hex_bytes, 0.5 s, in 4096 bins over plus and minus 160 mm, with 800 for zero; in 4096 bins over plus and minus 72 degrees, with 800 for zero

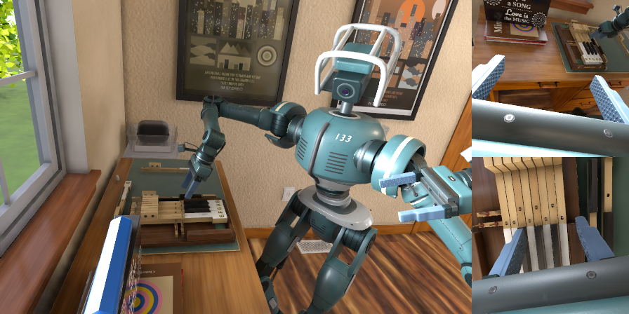R -116 512 876, -37 92 -13, -33 0 95, 63. L 370 273 519, -90 41 15, 12 -9 99, 110. Base. Camera 631, 4 39 92, 99 -11 0

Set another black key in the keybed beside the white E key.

56C9786E99D37DC3B46DA800800800800800800000800800800
